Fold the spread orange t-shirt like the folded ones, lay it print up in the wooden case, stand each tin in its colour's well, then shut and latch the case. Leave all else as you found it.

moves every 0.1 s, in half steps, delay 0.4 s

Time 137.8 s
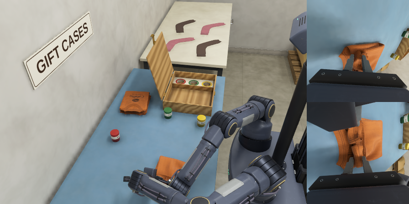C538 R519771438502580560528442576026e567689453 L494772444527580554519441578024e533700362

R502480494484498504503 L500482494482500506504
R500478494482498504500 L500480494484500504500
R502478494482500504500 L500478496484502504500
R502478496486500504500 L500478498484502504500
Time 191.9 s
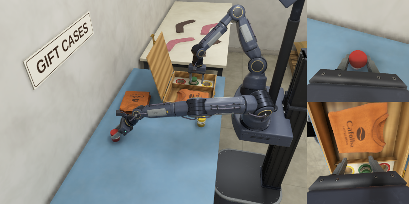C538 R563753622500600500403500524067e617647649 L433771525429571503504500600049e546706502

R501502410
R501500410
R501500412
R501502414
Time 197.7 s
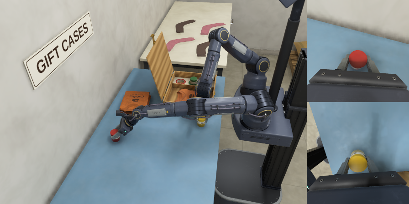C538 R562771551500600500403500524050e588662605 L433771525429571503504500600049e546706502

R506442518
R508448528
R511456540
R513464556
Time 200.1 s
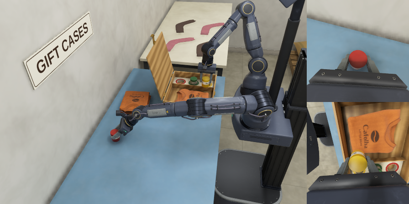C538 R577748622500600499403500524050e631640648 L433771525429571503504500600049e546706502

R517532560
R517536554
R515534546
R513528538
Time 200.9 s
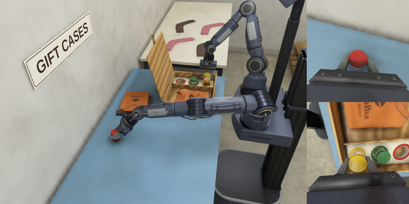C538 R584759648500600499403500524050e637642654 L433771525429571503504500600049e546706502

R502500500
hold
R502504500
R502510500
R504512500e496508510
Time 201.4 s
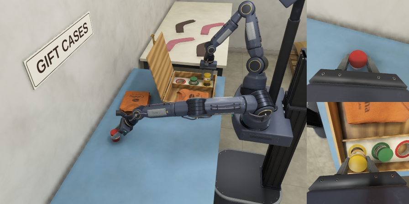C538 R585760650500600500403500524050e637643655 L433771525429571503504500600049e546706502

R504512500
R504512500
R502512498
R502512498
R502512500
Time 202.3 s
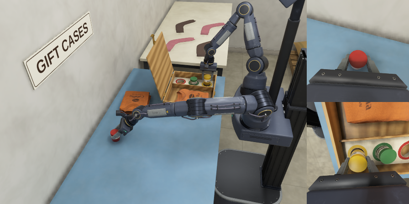C538 R585764650500600500403500524050e634645657 L433771525429571503504500600049e546706502

R502500500
R502494500
hold
hold
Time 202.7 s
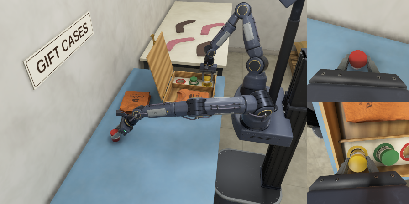C538 R585766650500600499403500524050e632646658 L433771525429571503504500600049e546706502

hold
hold
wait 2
R502502500
hold
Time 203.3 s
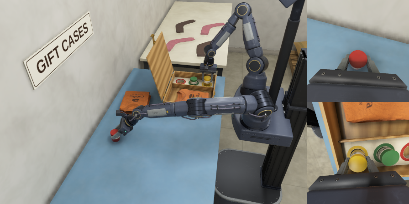C538 R585766650500600499403500524050e632646658 L433771525429571503504500600049e546706502

R502504498
R502506498
R502506498
R502508500
R502510500
R502510500
R502510500
R502512500
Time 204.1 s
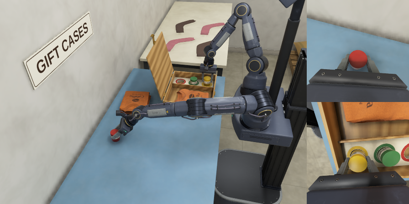C538 R585767650500600500403500524050e631647658 L433771525429571503504500600049e546706502

R502512500
R502510498
hold
R502500500
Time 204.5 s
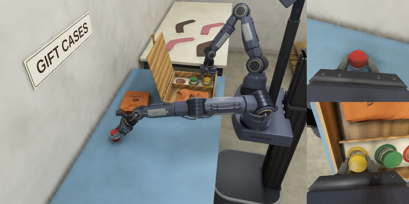C538 R585770650500600500403500524050e629648659 L433771525429571503504500600049e546706502

hold
hold
hold
hold
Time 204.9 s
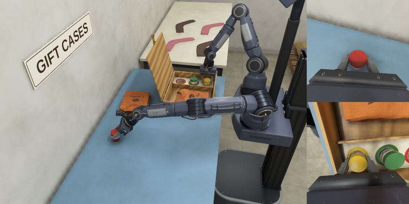C538 R585771650500600500403500524050e629648659 L433771525429571503504500600049e546706502

hold
R502502498500500502510
hold
R502502500500500500500
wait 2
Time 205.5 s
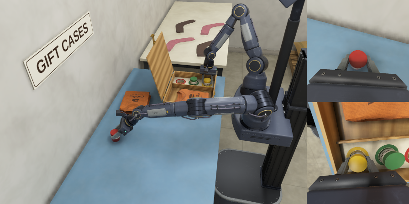C538 R585771650499600500403499524050e629648659 L433771525429571503504500600049e546706502

hold
R502496498
R502484498
R502472500
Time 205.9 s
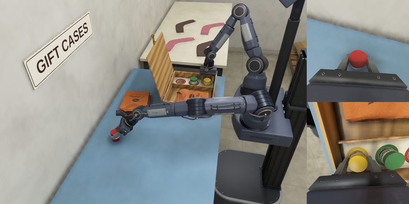C538 R585771650499600500403500524060e629648659 L433771525429571503504500600049e546706502

R500466500
R500466500
R502466500
R502466500
R502466498
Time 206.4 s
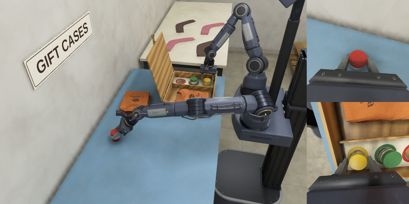C538 R585766650499600500403500524060e633645657 L433771525429571503504500600049e546706502

R502470498500502500500
R502482500
hold
hold
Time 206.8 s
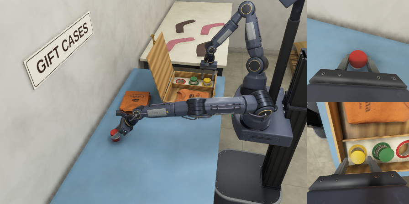C538 R585759650499600500403499524060e639642654 L433771525429571503504500600049e546706502

hold
hold
R500494504 L506486500
R498486512496502502500 L510470502
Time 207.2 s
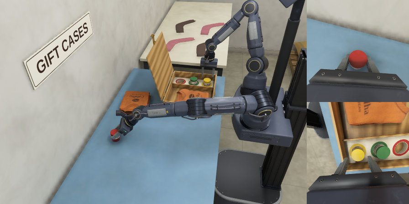C538 R585755650499600500403500525060e641641653 L433771525429571503504500600049e546706502

R496478518492504504500 L516450504
R494474524490506506500 L524442508
R492468528488506506500 L532446511500502500500
R490464530488506508497 L540456515500506498500
R486464530486506508500 L546466521500508500500
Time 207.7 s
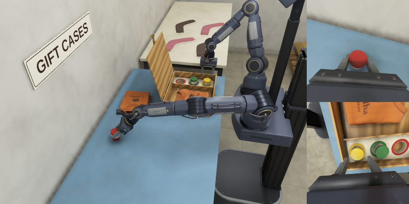C538 R585754651499600498403499525060e642641653 L433768525429570503504500600049e546703501

R486464530486506506500 L552470527500510500500
R483464532486508506500 L559472535500510500500
R484466528488508508500 L565476537500510500500
R482466528486508508500 L571478543500512500500
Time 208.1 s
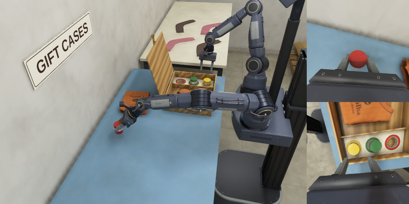C538 R582746658493599489405497530060e647640653 L441756528429571505506500600049e551686497

R478466528486506508500 L573480545500512498500e530450496
R476468528486508508497 L573484547500510498500e530454500
R476468528486508508500 L573486549502510500500e530456506
R476468530484508508500 L575488551500512500500
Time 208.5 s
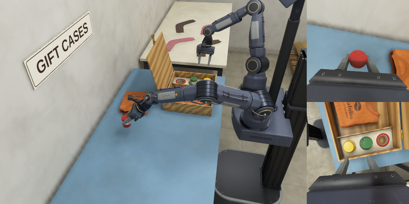C538 R578738664488597479407496536057e648641654 L454750536430570510514500599049e558673496

R472466530484508508500 L577492549500512500500
R470466530484508508500 L573494549500510500500
R470468530484508510500 L569496547500510500500
R468468529484508510500 L571498547500512500500
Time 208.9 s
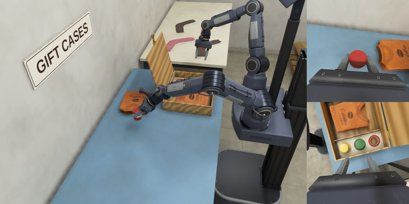C538 R572730670481593469409495541054e647643657 L470746546431570516522500598049e564663497

R468468527486508508497 L571498543500512500500
R466470525486508508500 L573500543500514498500
R466470523484508508496 L575500543500514498500e512488496
R466472521484508508500 L575500543500512500500
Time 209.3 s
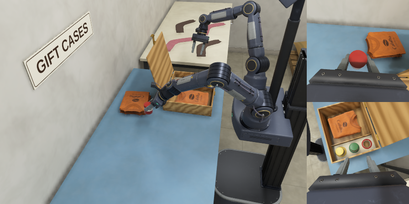C538 R566724676474588460412495547054e644646661 L483745556432570521529500596049e568658499

R464472519484508510500 L573500545500512500500
R464474517484508510500 L569500549500514500500
R464474513486510508500 L563502549500514500500
R464476509486510508500 L555500555500514500500
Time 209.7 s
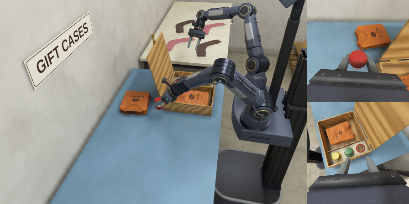C538 R558716683466580451415496553050e639652668 L501744567435571528539500592049e572654499

R466476507484508508497 L545502557500512500500
R466478505484508508500 L533502563502512500500
R464478503486508508500 L527500564502512500500
R464478503486508508500 L523502566500510500500
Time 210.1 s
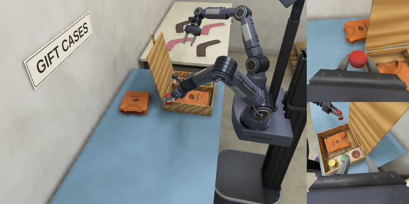C538 R549710687458572445419498559050e635657672 L516744578438571534548500587049e573652503

R466478505486508508500 L523502568500510500500
R466478505484508510500 L523504572500510500500e481518544
R466480503486508510500 L523504570500510500500e481520544
R466482503486508508500 L523504570500510500500
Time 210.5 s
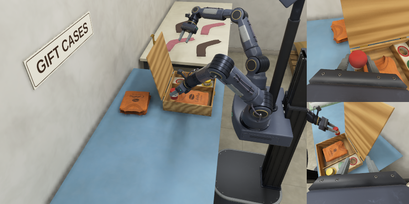C538 R541705688451563440423501564047e630662675 L522744592441570540556500583049e570654511

R464480503486508508500 L525506572502510500500
R466482503486508508500 L525506574502510500500
R466482501484508508500 L525506578500510500500
R466484501484506508500 L525506578500510500500
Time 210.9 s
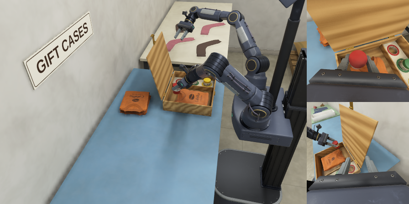C538 R533700689443552436427503568047e626667677 L527745608445571544562500578049e566658521

R464484499486506508497 L525508578502510502500e493528556
R466484497486508508500 L523508574502510502500e495528552
R472488498488508508500 L521506566500508500500e499524548
R480492500492506506500 L515504550500506500500
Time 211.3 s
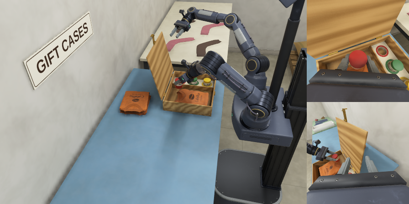C538 R525696691437542434431508572047e621672679 L532747625448571548568500574049e565662533

R486494498494504504500 L511504536
R492496496 L506502516502502500500
hold
R502500498 L502500498
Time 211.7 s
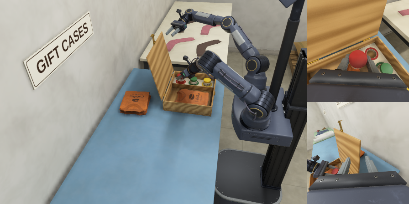C538 R518693691432532434434511574044e618676680 L536748640451571551572500569049e564667544

hold
L502500498
hold
hold
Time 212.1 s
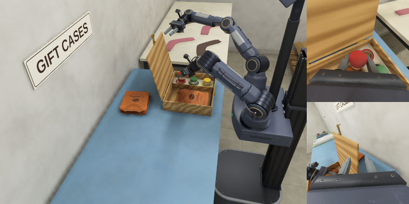C538 R516692691431530434435512575044e618676680 L537749644452570552573499568049e564668546

hold
hold
hold
R500498494 L500498496
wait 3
L502502506
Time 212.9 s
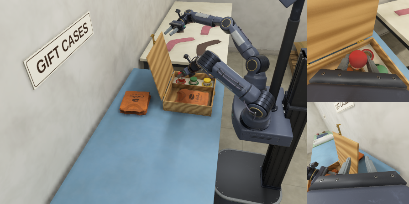C538 R517693691431530434435512575044e618676680 L537749644452570552573499568049e564668545

L502502514
L502502522500502500500
L502502528
L503508532500502500500
